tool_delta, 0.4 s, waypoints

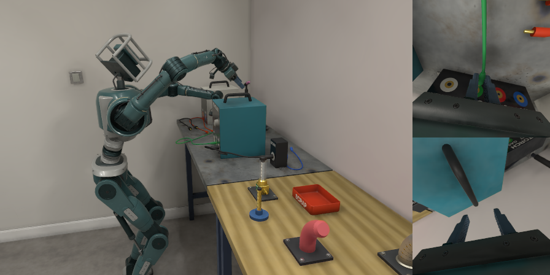R 171 240 1652, 64 71 30, -13 -29 95, 56. L 134 547 1946, 37 92 8, -21 0 98, 13. Base. Camera 1487, -1 30 95, 100 3 0

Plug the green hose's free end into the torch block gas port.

R500500500 L489497506501500502487 B500500500
